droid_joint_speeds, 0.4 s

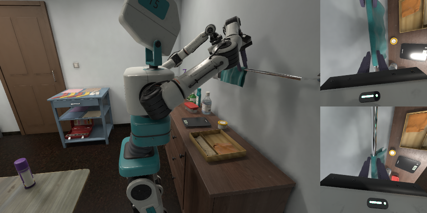R joints 118 -7 -76 46 -96 88 -28, 601 97 487, 52 22 -83, -85 16 -49, 24. L joints 111 39 -67 72 -98 101 -57, 606 263 489, 51 -10 -85, -86 -3 -51, 24. Torso joints 397. Base. Camera -10 -725 588, 14 93 -35, 99 -15 -2

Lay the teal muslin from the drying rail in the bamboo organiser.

[0.00, 0.01, 0.00, 0.03, 0.00, -0.01, 0.02, 1.00, 0.00, 0.00, 0.00, 0.00, 0.00, 0.00, 0.00, 1.00, 0.000, 0.000, 0.000, 0.000]
